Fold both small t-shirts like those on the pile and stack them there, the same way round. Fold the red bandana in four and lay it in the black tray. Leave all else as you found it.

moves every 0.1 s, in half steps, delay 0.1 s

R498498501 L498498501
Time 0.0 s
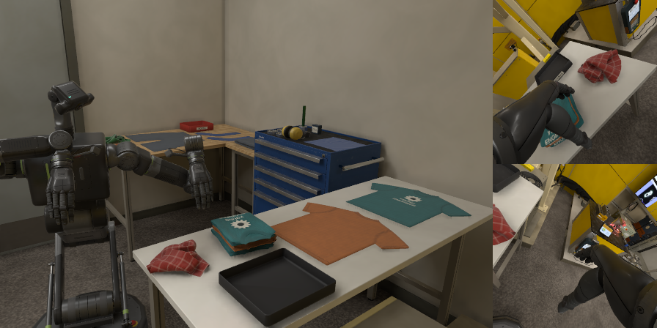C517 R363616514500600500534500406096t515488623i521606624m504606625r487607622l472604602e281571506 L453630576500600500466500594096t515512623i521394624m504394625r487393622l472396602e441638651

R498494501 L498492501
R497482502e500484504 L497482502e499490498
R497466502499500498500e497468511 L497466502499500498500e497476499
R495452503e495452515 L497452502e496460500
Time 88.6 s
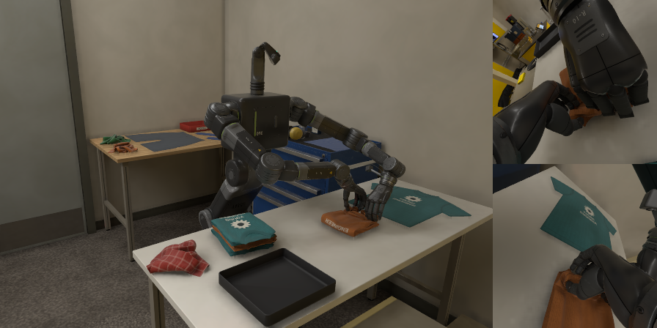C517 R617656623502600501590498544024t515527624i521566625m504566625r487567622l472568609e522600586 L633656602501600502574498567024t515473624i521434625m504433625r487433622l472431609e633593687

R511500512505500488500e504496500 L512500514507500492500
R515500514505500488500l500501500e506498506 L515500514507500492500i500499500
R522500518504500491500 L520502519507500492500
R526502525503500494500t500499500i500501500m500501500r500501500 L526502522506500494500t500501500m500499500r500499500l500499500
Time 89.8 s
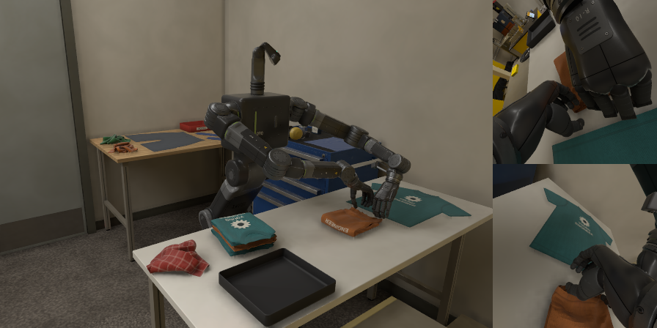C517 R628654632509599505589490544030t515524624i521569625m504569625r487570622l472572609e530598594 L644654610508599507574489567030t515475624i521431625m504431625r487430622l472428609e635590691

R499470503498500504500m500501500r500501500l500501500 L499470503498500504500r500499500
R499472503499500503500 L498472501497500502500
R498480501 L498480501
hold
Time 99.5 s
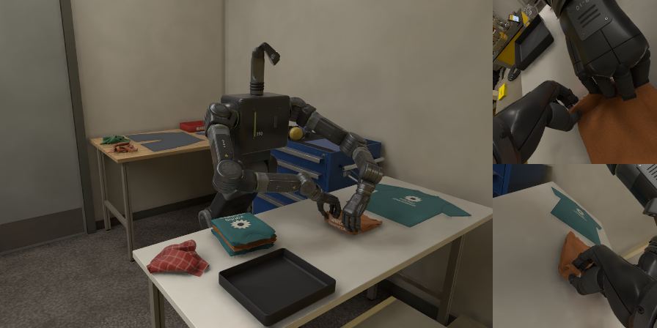C517 R586654599517598509588480543003t516543622i523562625m504561625r487557622l473557609e483601564 L604654576516598512579480558003t518458622i523440625m504441625r487446622l472444609e623592659

R506452506499500503500m501489496e515474489 L506452506r501501500e516476507
R508452507498500504500e516472488 L507452508497500502500e517476509
R509452508498500504500e520472491 L511452507498500504500
R511450512498500504500r501497499 L510452510498500504500
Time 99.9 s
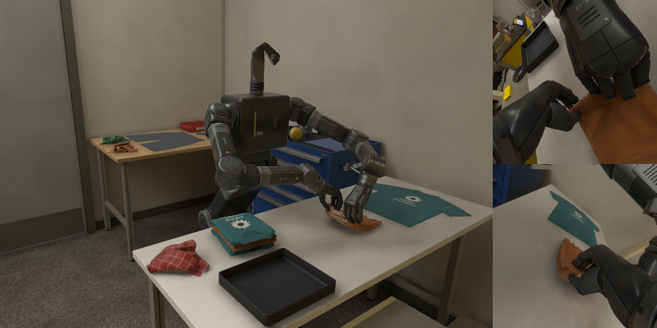C517 R587645600515599508589483543003t517543622i523561625m504560626r487557622l473557609e486596562 L606645577514598510579482558003t518458622i523440625m504441625r488446622l472445609e626588661

R514448513498500504500 L514450513498500504500
R518448515498500504500 L518448515496500505500i497520492
R520450519497500506500t502526486l500499500 L522448518497500506500
R524450521 L523450519496500505500
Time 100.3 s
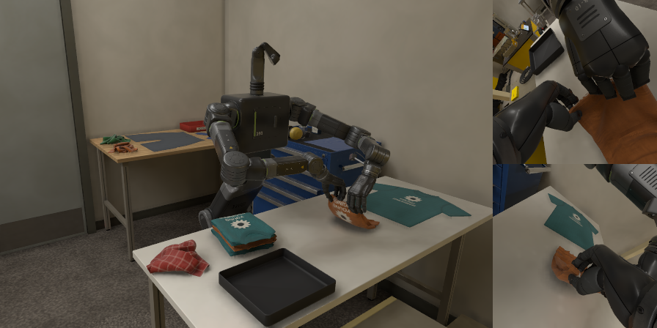C517 R591636602513599506589486543003t517543622i523561625m504560625r488556622l473557609e492591561 L609636580511599508580486559003t518458622i523440625m504441625r488447622l472445609e629585665

R525450520497500506500 L525450520498500504500
R525452520 L528452521498500504500
R527456524499500505500 L526456522499500505500
R527460524498500504500 L526462522496500505500
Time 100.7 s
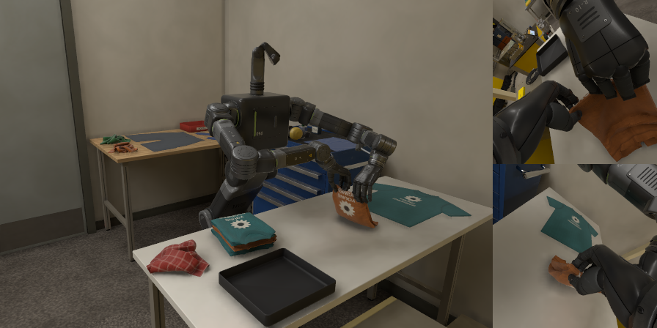C517 R596626606509600504589490544003t517543622i523561625m504560625r488556622l473556609e500585562 L614626583508600506580490559003t518458622i523440626m504441625r488447622l472445609e632582669

R529464523496500505500 L526464522496500505500
R529466523496500505500 L529466523498500504500
R529468523499500505500 L530468524498500504500m500510495
R528470525498500504500 L530470524498500504500
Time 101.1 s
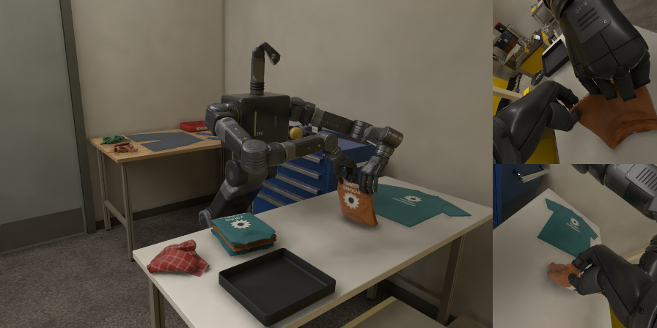C517 R602620611505600502590494544003t517543622i523561625m504560625r488556622l473556609e509580565 L620620588505600503581494559003t518458622i523440626m504441625r488447622l472445609e634580674

R527472524498500504500 L530472524498500504500e510484522
R527476524498500504500 L529476523498500504500
R528478521 L528478521498500504500
R526480522499500503500e538476522 L526482522
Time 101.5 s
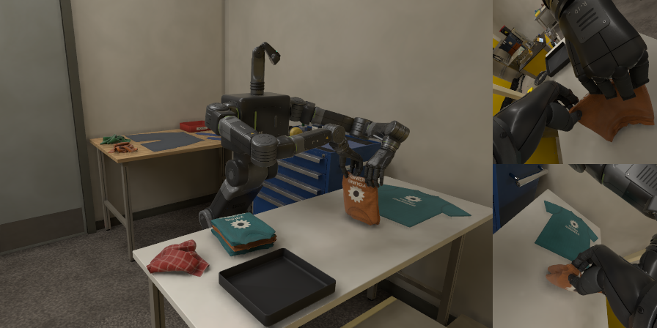C517 R608615615502600501590498544003t517542622i523561625m504560625r488556622l473556609e517576570 L627615592502600501581498559003t518458622i523440626m504441625r488447622l472445609e636577679

R524482521499500503500e534472520 L524484521499500503500
R520486519499500503500e529472518 L519486517
R511492512498500501500 L510490510498500501500
L502494503
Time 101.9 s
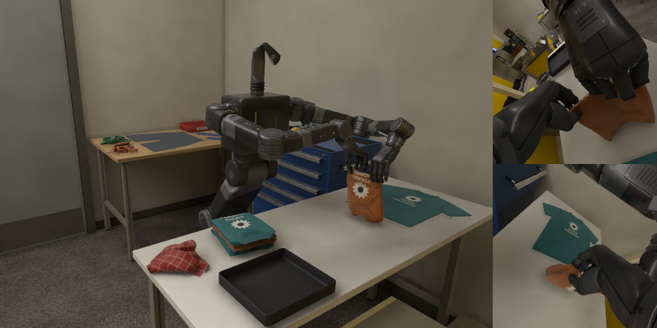C517 R613612619500600501590500544003t517542622i523561625m504560625r488556622l473556609e523571573 L631612596500600500581500559003t518458622i523440626m504441625r488447622l472445609e637576681

hold
hold
hold
hold
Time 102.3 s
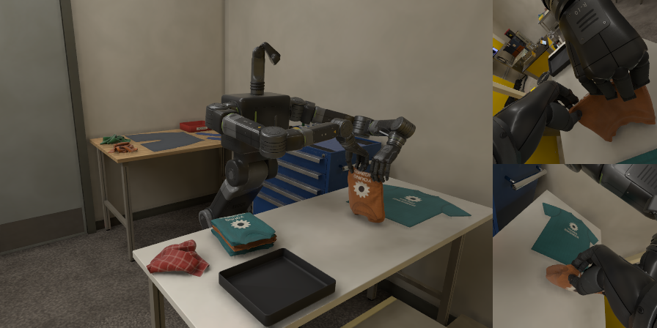C517 R614612619500600500590500544003t517542622i523561625m504560625r488556622l473556609e523571573 L632612596500600500581500559003t518458622i523440626m504441625r488447622l472445609e637576681

R497496502
R496496500
L496496500
hold
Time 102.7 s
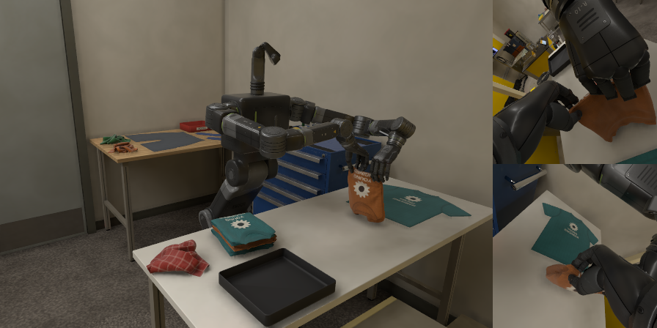C517 R614612619500600500590500544003t517542622i523561625m504560625r488556622l473556609e523571573 L632612596500600500581500559003t518458622i523440626m504441625r488447622l472445609e637576681

hold
hold
hold
hold
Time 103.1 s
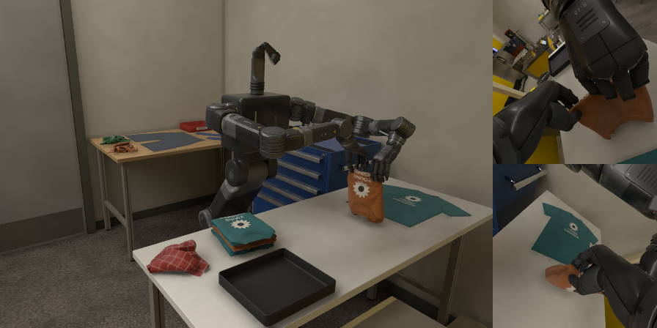C517 R613612619500600500590500544003t517542622i523561625m504560625r488556622l473556609e523571573 L632612596500600500581500559003t518458622i523440626m504441625r488447622l472445609e637576681

hold
hold
hold
hold
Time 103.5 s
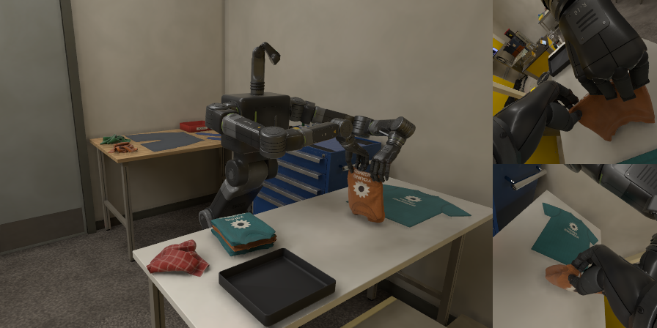C517 R613612619500600500590500544003t517542622i523561625m504560625r488556622l473556609e523571573 L632612596500600500581500559003t518458622i523440626m504441625r488447622l472445609e637576681

hold
hold
hold
hold
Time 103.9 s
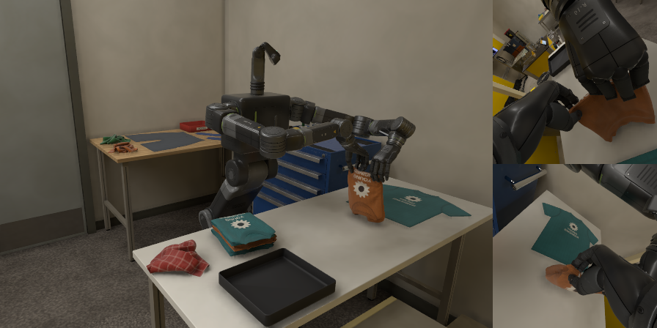C517 R613612619500600500590500544003t517542622i523561625m504560625r488556622l473556609e523571573 L632612596500600500581500559003t518458622i523440626m504441625r488447622l472445609e637576681

hold
hold
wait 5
R496482500e503480498 L498482501
R496466500e501458495 L497468499
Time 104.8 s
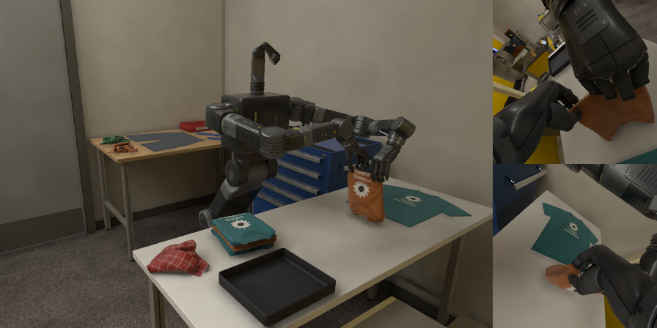C517 R613611619500600500590500544003t517542622i523561625m504560625r488556622l473556609e523570572 L632611596500600500581500559003t518458622i523440626m504441625r488447622l472445609e637576681

R495456499500498500500e501444495 L496456500500498500500
R494454497e497446495 L495452499
R490454494500496500500e494458494 L494454497500496500500
R490456494 L493456495500496500500
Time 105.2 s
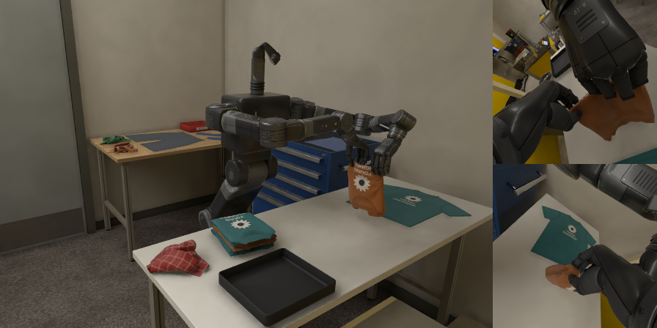C517 R613603618500600500589500545003t517542622i523561625m504560625r488556622l473556609e522560571 L631603596500600500580500560003t518458622i523440626m504441625r488447622l472445609e638573680

R487460494500496500500 L490460494500496500500
R486462492500496500500 L490462494500496500500
R483468487500494500500 L489468493500494500500
R480476486500492500500 L485476490500494500500
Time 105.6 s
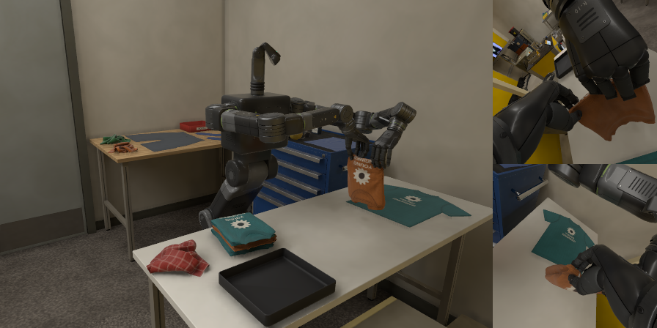C517 R611596616500600500588500548003t517542622i523561625m504560625r488556622l473556609e520557570 L630596595500600500578500563003t518458622i523440626m504441625r488447622l472445609e638570679

R473482481500492500500 L480480486499492498500
R465482476500492500500 L473482481499490498500
R459484468500490500500 L465482476500488500500
R451484463500488500500 L461484472500488500500
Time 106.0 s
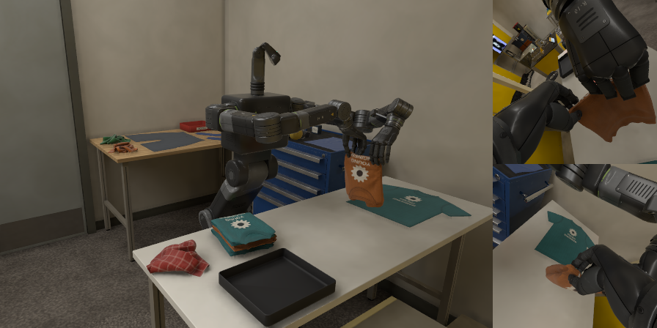C517 R605592612500600500585500553003t517542622i523561625m504560625r488556622l473556609e515557566 L625593591500600500574500568003t518458622i523440626m504441625r488447622l472445609e637569677

R447486459501486502500e456502472 L456484468500488500500e495490482
R442486455501486502500 L452486465500486500500t502473486e494488478
R441486453500486500500i497480492e450516473 L449486463500486500500
R438490452500486500500 L447490464500486500500
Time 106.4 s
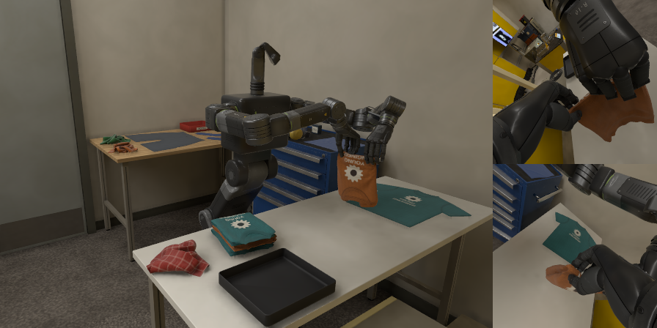C517 R594590603500600500579500561003t517542622i522561625m504560625r488556622l473556609e505558560 L617590584500600501567500574003t518458622i523440626m504441625r488447622l472445609e636567672

R438492452500486500500 L450490464497486499500
R441494453501486502500 L451494466497486499500
R444496454501486502500 L452496465500486500500
R446498457500486500500 L453498467500486500500
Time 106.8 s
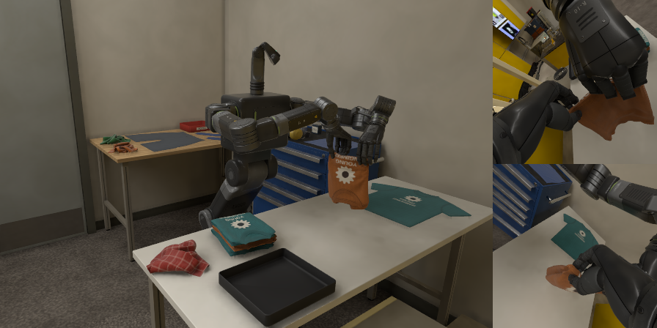C517 R583589593500600501573500569003t516542622i520561625m504560625r488556622l473556609e495562556 L607589577500600500560500580003t517458622i523440626m504441625r488447622l472445609e634566667

R447498456498486501500 L454498469500486500500
R447498456498486501500 L454498469499486498500
R447498456501486502500e455502489 L454496469499486498500
R447498456501488502500 L454498469498486501500
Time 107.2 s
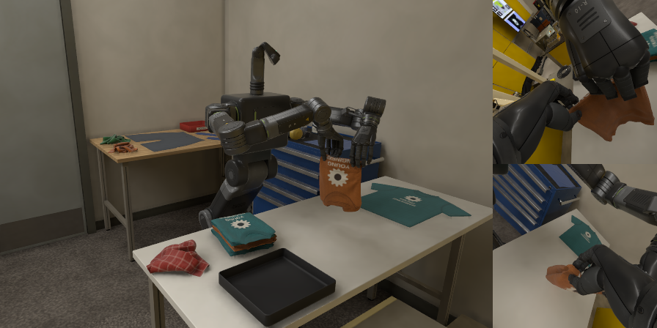C517 R574589585500600500567500575003t516543622i520561625m504560625r488556622l473556609e489563554 L600589571500600500553500585003t517458622i523440626m504441625r488447622l472445609e632566662

R447498456500488500500 L454498469498486501500
R448498458500488500500 L454498469500488500500e481488467
R447498456500486500500 L454496469499488498500
R450498457498486501500 L455496470499486498500
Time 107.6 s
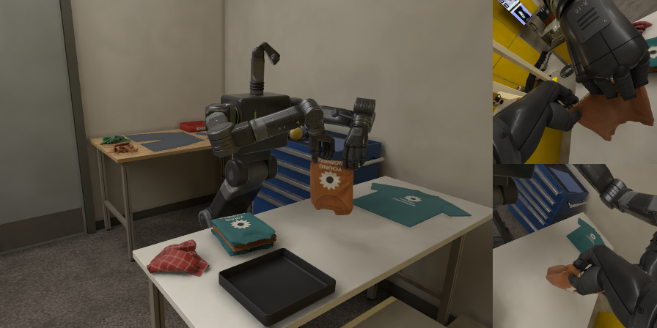C517 R563589575500600500559500581003t517543622i520561625m504559625r488556622l473556609e478564552 L589589563500600500544500590003t517458622i523440626m504441625r488447622l472445609e627564654

R450498457498488501500 L455498470500486500500
R453498458500488500500 L458498471500488500500
R454498460501488502500e471496498 L458498471500488500500
R455498461501488502500e471486498 L458498471498488501500
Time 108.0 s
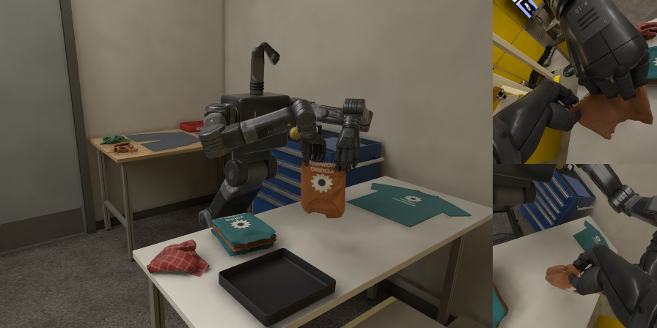C517 R553590566500600500552500586003t517543622i520561625m504559625r488556622l473556609e471565551 L581589557500600500536500593003t517458622i523440626m504441625r488447622l472445609e622562647

R455496461498488501500e469488499 L459498473498488501500
R455498461498488501500e475498501 L460496475499488498500
R457498465500488500500e479500500 L460498475499488498500
R459498466500490500500 L462496474500490500500
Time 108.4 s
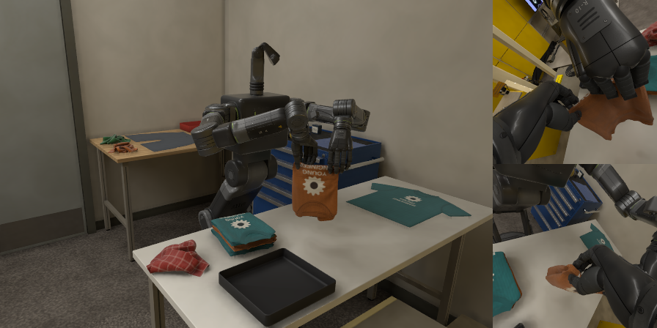C517 R544589558500600500544500590003t517543622i520561625m504559625r488556622l473556609e466564551 L572589551500600500528500596003t517458622i523440626m504441625r488446622l472445609e617561640

R461498465500490500500 L464498474498490501500
R462496466498490501500 L465496476498490501500
R463498468498490501500 L465498479500490500500
R464498470498490501500 L467498479500490500500
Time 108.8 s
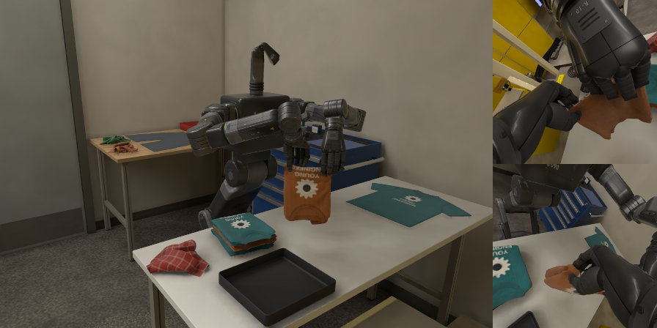C517 R536589551500600500538500593003t517543622i520561625m504559625r488556622l473556609e462564551 L565589545500600500522500598003t517458622i523440626m504441625r488446622l472445609e610560635

R467498471501492502500 L467498479499490498500
R468498472501492502500 L470498480499490498500e470486480
R469498474500492500500 L471496482500492500500
R472496475498492501500 L475496484498492501500
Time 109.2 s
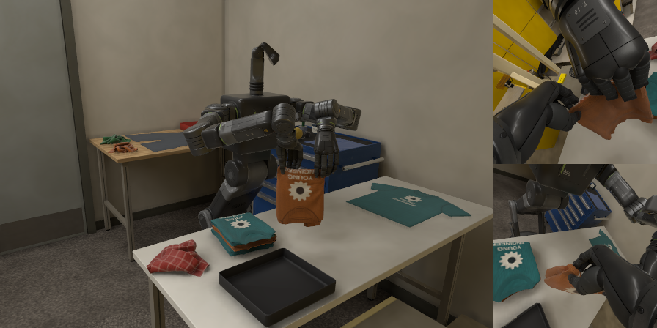C517 R530590544500600500532500595003t517543622i520561625m504559625r488556622l473556609e460564552 L559590541500600500515500599003t516458622i523440626m504441625r488446622l472445609e604557630

R474496478498494501500e491488501 L474498487498494501500
R478496482500494500500e493484500 L479498487500494500500e473486485
R485498490500496500500 L487496494500496500500
R494498497
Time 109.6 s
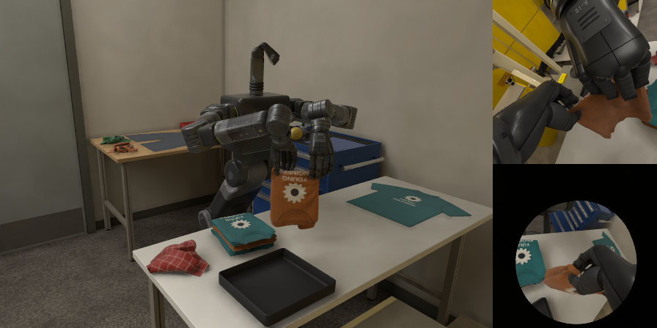C517 R525589540500600501529499596003t517543622i520561625m504559625r488556622l473556609e459561552 L554589538500600500511500599003t516458622i523440626m504441625r488446622l472445609e600555628

hold
L502498503
hold
hold
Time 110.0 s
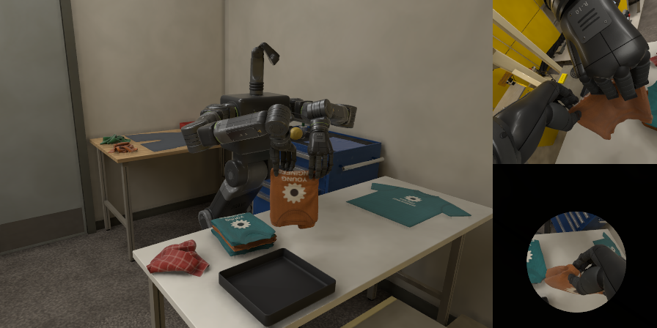C517 R525589540500600500528500596003t517543622i520561625m504559625r488556622l473556609e459561552 L554590538500600500511500599003t516458622i523440626m504441625r488446622l472445609e600555628

hold
R500496504 L503496505
R503496505
hold
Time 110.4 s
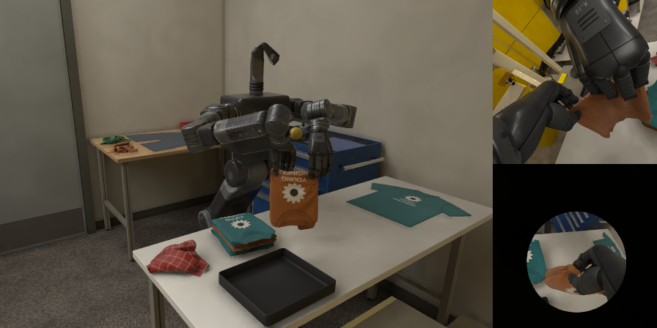C517 R525589540500600500528500596003t517543622i520561625m504559625r488556622l473556609e459561552 L555589538500600500511500599003t516458622i523440626m504441625r488446622l472445609e600555628

hold
hold
hold
hold
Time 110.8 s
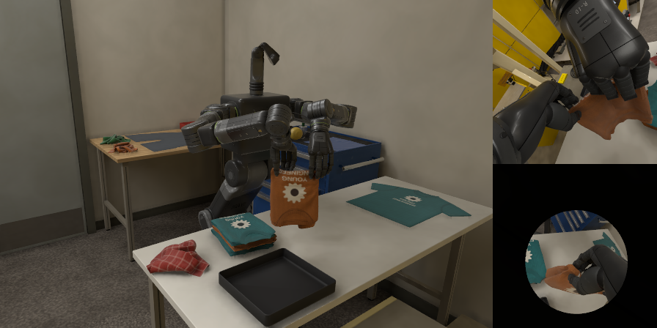C517 R526589540500600500528500596003t517543622i520561625m504559625r488556622l473556609e459561552 L555589538500600500511500599003t516458622i523440626m504441625r488446622l472445609e600555628

hold
B498496504
B494489511
B488480519
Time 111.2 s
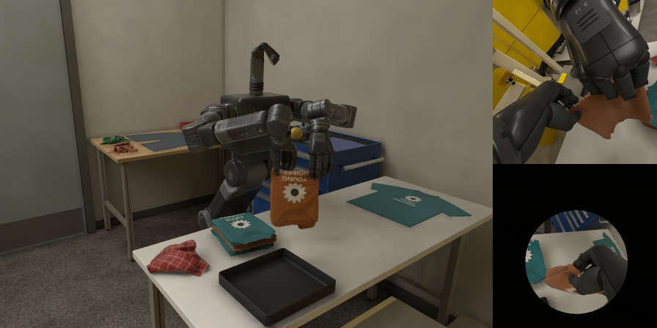C517 R526589540499600500527500596003t517543622i520561625m504559625r488556622l473556609e459561551 L555590538500600500510500599003t516458622i523440626m504441625r488446622l472445609e599555629

B484472526
B480464533
B477457539
B473451545
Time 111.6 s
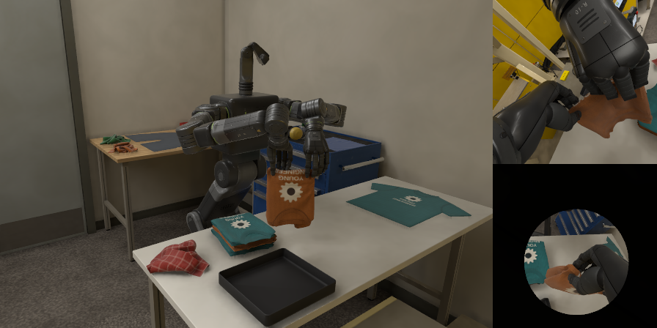C517 R521589540500600500518500598003t518543622i520561625m504559625r488556622l473556609e453561544 L550589541500600500501500600003t516458622i523440626m504441625r488446622l472445609e586555635

B471447550
B470443553
B469440556
Rt502526486 B468439557
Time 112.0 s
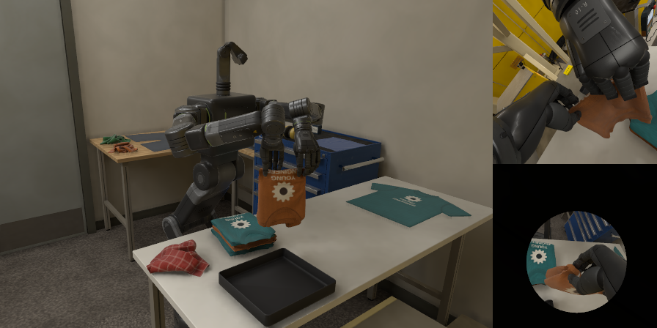C517 R514589538500600500503500600003t518543622i520561625m504559625r488556622l473556609e447561532 L543589544500600500486500599003t516458622i523440626m504441625r488446622l472445609e563555642

B467438557
B467438557
B468440556
L499498503 B471444552
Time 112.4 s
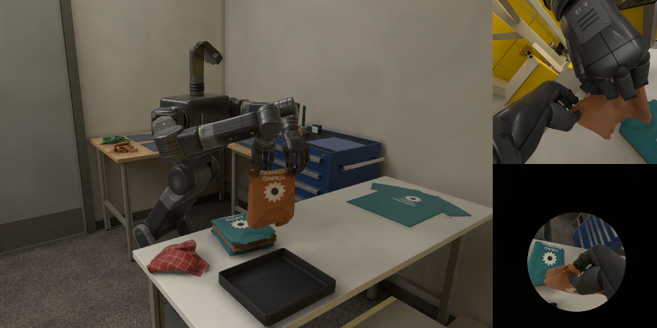C517 R506589535500600500486500599002t518543622i520562625m504559625r488556622l473556609e442561519 L534589545500600500469500595003t516458622i523440626m504441625r488446622l472445609e539555646

B472447548
B475453544
B478459539
B482467531
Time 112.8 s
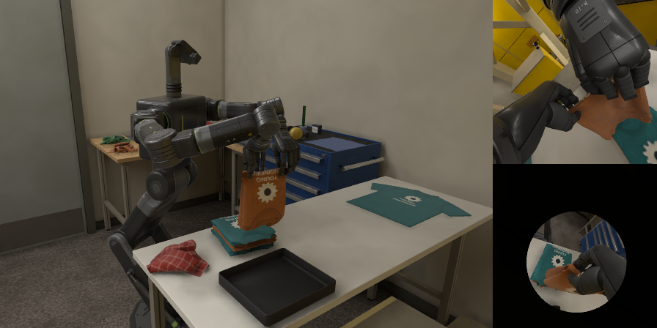C517 R502589532500600500473500596002t519543622i520562625m504559625r488556622l473556609e440561507 L527589545500600500457500590003t515458622i523440626m504441625r488446622l472445609e519555646

B485474524
Rm500491496 B489482517
B494490509
hold
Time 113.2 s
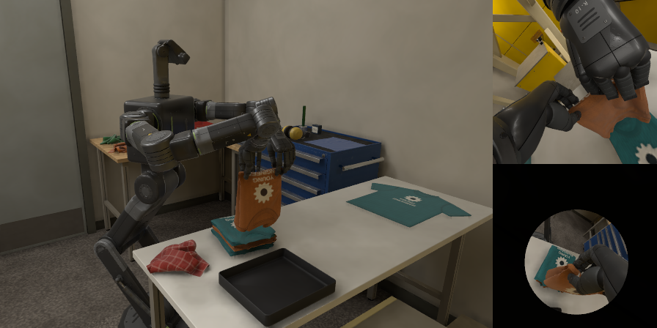C517 R499589530500600500468500595002t519543622i520562625m504559625r488556622l473556609e439561502 L524589545500600500452500588003t515458622i523440626m504441625r488446622l472445609e511555646

hold
R499498503m501491496
hold
hold
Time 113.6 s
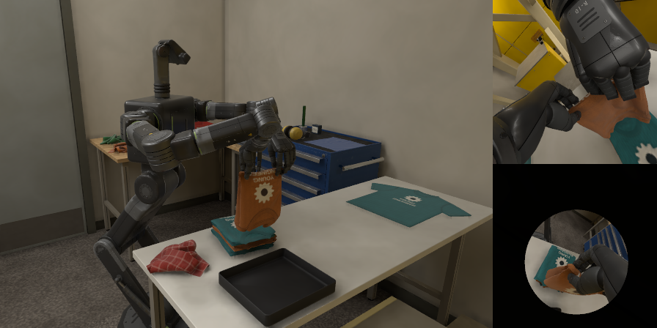C517 R500589531500600500468500595002t519543622i520562625m504558625r488556622l473556609e439561502 L525590546500600500452500588003t515458622i523440626m504441625r488446622l472445609e510555645

R496498500
hold
hold
hold
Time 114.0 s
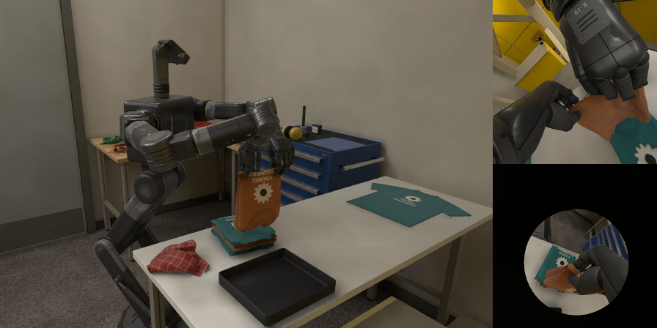C517 R499590530500600500468500595002t519543622i520562625m504558625r488555622l473556609e438561502 L524589545500600500452500588003t515458622i523440626m504441625r488446622l472445609e510555645

L500498504
hold
R497496502
hold
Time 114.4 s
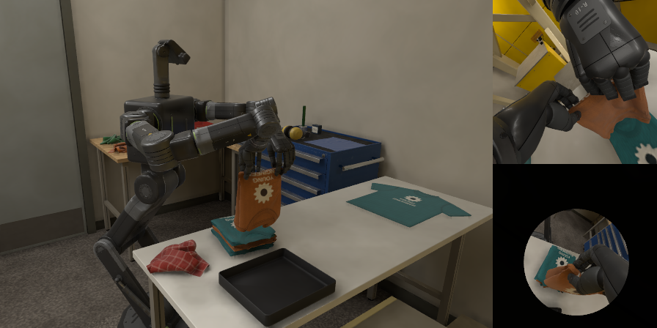C517 R500590531500600500468500595002t519543622i520562625m504558625r488555622l473556609e439561502 L525590545500600500452500588003t515458622i523440626m504441625r488446622l472445609e510555645

hold
hold
hold
hold
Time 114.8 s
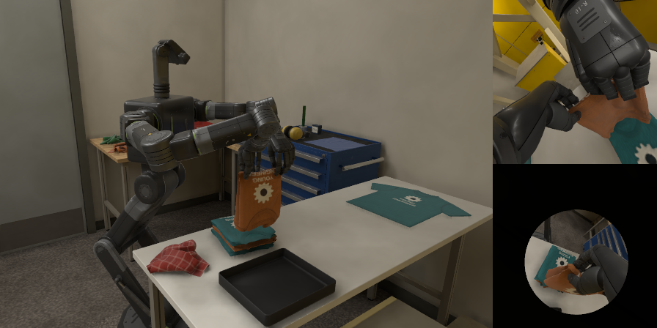C517 R500589531500600500468500595002t519543622i520562625m504558625r488555622l473556609e439561502 L525590545500600500452500588003t515458622i523440626m504441625r488446622l472445609e510555645

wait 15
R498500501497500499500 L498500501496500498500
R499504498494500497500 L500502500494500497500
R501506497491500496500 L502506499493500495500
R501508497489500497500 L501508497493500495500
R501508495488500495500 L501510495490500494500
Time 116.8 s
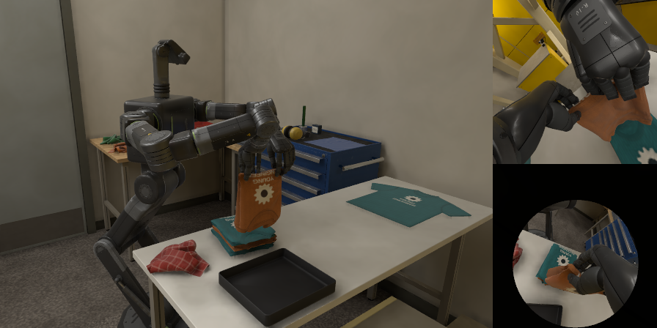C517 R500591530501600496468504595002t519543622i520562625m504558625r488555622l473556609e438561502 L525591545502600496453504588003t515458622i523440626m504441625r488446622l472445609e511557647

R501510495488500495500 L502510496488500495500
R501510495488500495500 L504510495487500494500
R501510495486500496500 L502512496489500493500
R501510495486500496500 L501512495489500493500
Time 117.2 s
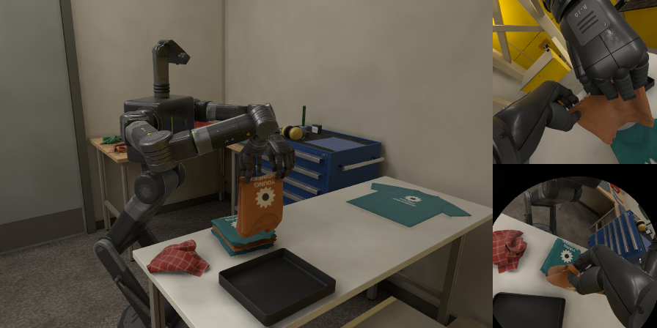C517 R501593528504599488469513594002t519543622i520561625m504558625r488555622l473556609e438561502 L526593543506599488453513587003t515458622i523440626m504441625r488446622l472445609e512561649

R501510495486500496500 L501510495487500494500
R501510495488500495500t501527486r500498500 L501512495487498494500
R501510495488500495500 L502512496487498494500t504473486
R501510495488500495500i500479492 L501508495490500494500
